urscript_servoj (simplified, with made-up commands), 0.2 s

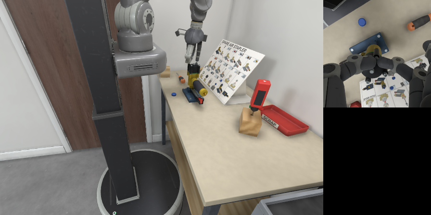R joints -44 14 -25 138 10 41 -60, 363 145 1016, -9 7 -99, 60 80 0, 1, tips 0 -14 158, 30 95 176, 0 10 160, -30 95 176. Torso joints 860. Base. Camera -32 -681 1295, 22 81 -54, 96 -28 -1
servoj([-0.7735, 0.2480, -0.4317, 2.4025, 0.1686, 0.7070, -1.0540])
rq_move(253)
set_thumb([0.000, -0.014, 0.158])
set_index([0.030, 0.095, 0.176])
set_middle([0.000, 0.010, 0.160])
set_ring([-0.030, 0.095, 0.176])
set_torso([0.860])
set_base([0.000, 0.000, 0.0000])

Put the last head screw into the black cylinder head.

servoj([-0.7750, 0.2499, -0.4291, 2.4042, 0.1723, 0.7031, -1.0527])
rq_move(255)
set_thumb([0.000, -0.010, 0.155])
set_middle([0.000, 0.002, 0.156])
set_base([0.000, 0.000, 0.0002])
